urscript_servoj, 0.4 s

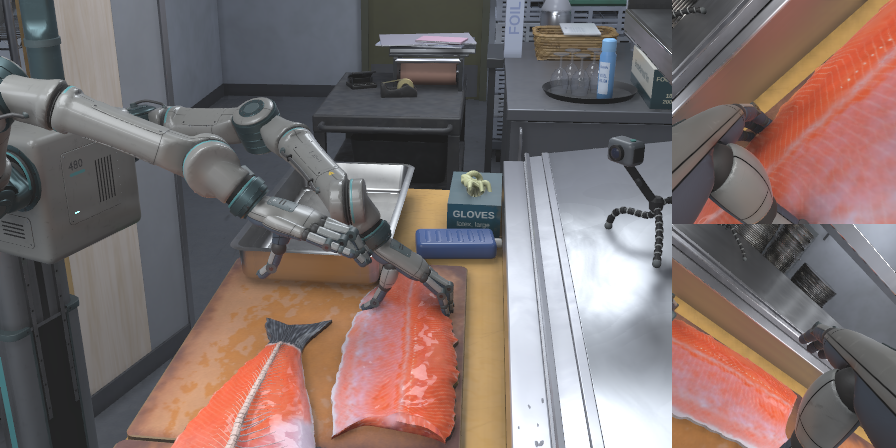R joints 144 19 22 83 -37 -22 21, 703 -142 1096, 23 6 -97, 94 25 24, 93, tips 15 -36 106, 21 129 101, 4 130 105, -13 130 101, -31 123 79. L joints 100 11 63 51 -80 -71 86, 741 92 928, -3 -1 -100, -94 -34 3, 93, tips 14 23 114, 20 -116 109, 4 -122 109, -13 -122 109, -30 -116 86. Torso joints 792. Camera 1290 -1114 1626, -46 81 -37, 87 49 -2
servoj([2.5084, 0.3297, 0.3908, 1.4534, -0.6462, -0.3796, 0.3585]) # right
rq_move(0) # right
set_thumb([0.015, -0.036, 0.106]) # right
set_index([0.021, 0.129, 0.101]) # right
set_middle([0.004, 0.130, 0.105]) # right
set_ring([-0.013, 0.130, 0.101]) # right
set_little([-0.031, 0.123, 0.079]) # right
servoj([1.7445, 0.1968, 1.1064, 0.8877, -1.3946, -1.2319, 1.5021]) # left
rq_move(0) # left
set_thumb([0.014, 0.023, 0.114]) # left
set_index([0.020, -0.116, 0.109]) # left
set_middle([0.004, -0.122, 0.109]) # left
set_ring([-0.013, -0.122, 0.109]) # left
set_little([-0.030, -0.116, 0.086]) # left
set_torso([0.792])

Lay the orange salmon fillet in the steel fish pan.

servoj([2.5006, 0.3297, 0.3950, 1.4440, -0.6440, -0.3843, 0.3562]) # right
servoj([1.7477, 0.1952, 1.1032, 0.8850, -1.3935, -1.2294, 1.4972]) # left
set_thumb([0.016, -0.001, 0.124]) # left
set_index([0.021, -0.107, 0.114]) # left
set_middle([0.004, -0.116, 0.113]) # left
set_ring([-0.013, -0.118, 0.111]) # left
set_little([-0.029, -0.114, 0.089]) # left
